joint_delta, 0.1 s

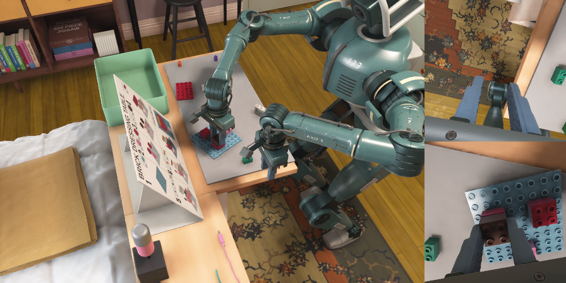R joints 102 0 -106 59 -71 83 -149, 540 23 55, 0 0 -100, 41 -91 0, 30. L joints 123 48 -117 101 111 -85 49, 459 243 120, 1 0 -100, 4 -100 0, 31. Torso joints 257. Base. Camera 789 862 1028, -17 -64 -75, -96 29 -3

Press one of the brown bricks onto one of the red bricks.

R490500495499495492499470 L499499500497500500499500
